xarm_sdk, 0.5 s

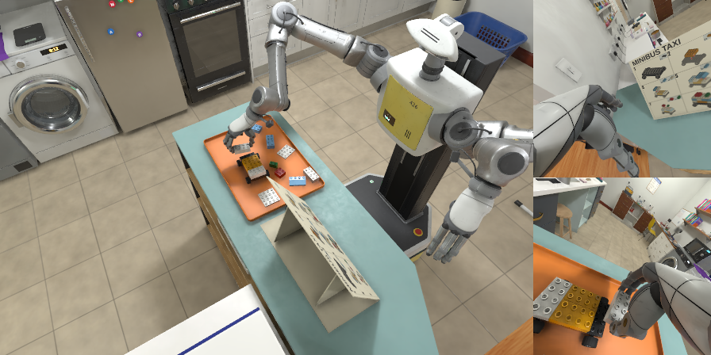R 675 -251 87, 0 -1 -100, 97 -25 0, 57, tips 13 15 134, 25 88 135, 6 88 135, -11 45 61. L 424 460 290, 0 0 -100, -91 -42 0, 104, tips 9 10 133, 25 -112 135, 6 -113 135, -11 -113 131. Base. Camera 977 633 1089, -25 -55 -79, -88 47 -5
right.set_servo_cartesian([675.0, -251.2, 87.3, 179.9, 0.3, 75.7])
right.set_gripper_position(468)
right.move_thumb(12.7, 14.7, 134.2)
right.move_index(25.1, 88.0, 135.5)
right.move_middle(6.4, 88.0, 135.4)
right.move_ring(-10.7, 45.5, 61.0)
left.set_servo_cartesian([423.9, 459.6, 290.4, -180.0, -0.3, -65.0])
left.set_gripper_position(850)
left.move_thumb(8.8, 9.9, 133.1)
left.move_index(24.9, -112.5, 134.8)
left.move_middle(6.5, -112.6, 135.3)
left.move_ring(-11.4, -113.2, 131.3)
base.move(0.0, 0.0, 0.0)

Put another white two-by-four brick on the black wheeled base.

right.set_servo_cartesian([663.0, -235.3, 77.8, 179.8, -0.1, 85.9])
right.set_gripper_position(349)
right.move_thumb(16.2, 57.7, 121.2)
right.move_index(23.4, 64.8, 131.5)
right.move_middle(5.8, 65.2, 129.4)
right.move_ring(-10.7, 45.4, 60.9)
left.set_servo_cartesian([424.0, 459.7, 290.3, -179.9, -0.3, -65.0])
